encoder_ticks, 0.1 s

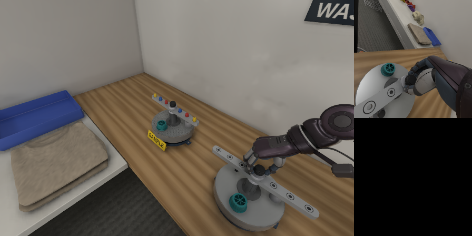R joints 101 37 -99 100 126 -60 -51, 440 -16 168, 0 0 -100, -26 97 0, 25, tips 13 18 105, 20 56 106, 5 55 105, -8 34 55, -18 33 50. Torso joints 605. Base. Camera 124 43 538, 66 40 -63, 52 -85 0
3198,2465,916,3188,3484,1367,1467,25,13,18,105,20,56,106,5,55,105,-8,34,55,-18,33,50,605,0,0,2048

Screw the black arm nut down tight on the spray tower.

3198,2465,916,3188,3484,1367,1467,8,13,28,103,19,50,104,5,51,104,-8,34,54,-18,33,49,605,0,0,2048
